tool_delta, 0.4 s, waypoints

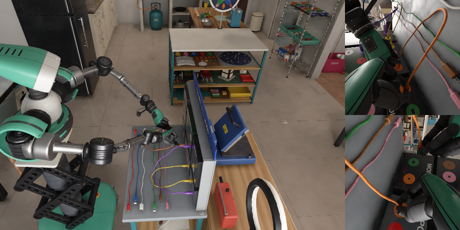R 44 995 968, 79 60 -15, 19 -1 98, 0, tips 12 37 125, 17 52 126, 6 45 63, -10 43 56, -22 41 51. L -9 974 1095, 77 64 5, -7 1 100, 2, tips 15 -34 124, 16 -58 126, 7 -45 63, -10 -43 56, -22 -42 51. Base. Camera 1840, 1 62 78, 100 -2 0

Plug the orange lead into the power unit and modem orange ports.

R497499504497500498500t505523491i504478490m500500499r500499500l500500500 L500500501500500500498t501490497i502510497m500500500r500501499l500500500
